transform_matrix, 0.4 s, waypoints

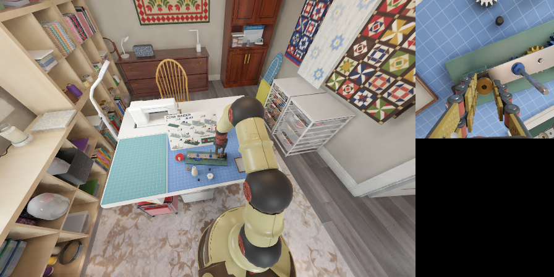R 597 -80 89, -1 0 -100, 62 79 0, 25. Camera 53 169 988, 61 -18 -77, -28 -96 0
matrix: -0.786 0.618 -0.005 0.597 0.618 0.786 -0.002 -0.080 0.002 -0.005 -1.000 0.089; gripper: 0.025

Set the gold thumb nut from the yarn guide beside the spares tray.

matrix: -0.717 0.697 -0.001 0.592 0.697 0.717 -0.004 -0.088 -0.002 -0.003 -1.000 0.157; gripper: 0.020
